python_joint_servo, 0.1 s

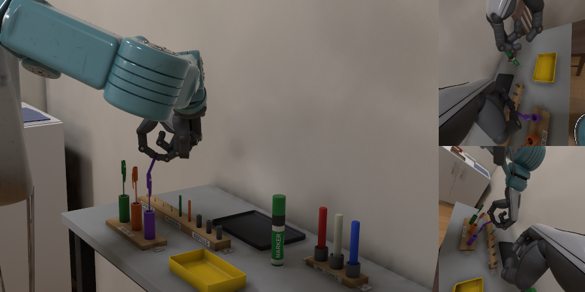R joints 55 68 -69 125 62 -42 11, 410 -195 1007, 7 8 -99, 67 73 11, 5, tips 17 32 106, 18 62 108, 6 43 74. L joints 63 8 -77 91 46 -82 42, 416 -55 963, -23 16 -96, -77 57 28, 0, tips 18 -36 106, 20 -52 108, 7 -45 63. Torso joints 403. Base. Camera -284 -1341 1384, 54 80 -26, 83 -55 1
right.servo_j([0.952, 1.183, -1.207, 2.176, 1.081, -0.738, 0.194])
right.gripper.move(0.005)
right.move_thumb(0.017, 0.032, 0.106)
right.move_index(0.018, 0.062, 0.108)
right.move_middle(0.006, 0.043, 0.074)
left.servo_j([1.104, 0.133, -1.350, 1.595, 0.806, -1.429, 0.736])
left.gripper.move(0.000)
left.move_thumb(0.018, -0.036, 0.106)
left.move_index(0.020, -0.052, 0.108)
left.move_middle(0.007, -0.045, 0.063)
torso.move(0.403)
base.move(0.000, 0.000, 0.000)

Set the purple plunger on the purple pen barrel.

right.gripper.move(0.006)
right.move_thumb(0.017, 0.033, 0.107)
right.move_index(0.018, 0.062, 0.107)
left.servo_j([1.102, 0.132, -1.352, 1.591, 0.802, -1.426, 0.735])
left.move_thumb(0.018, -0.040, 0.105)
left.move_index(0.020, -0.049, 0.106)
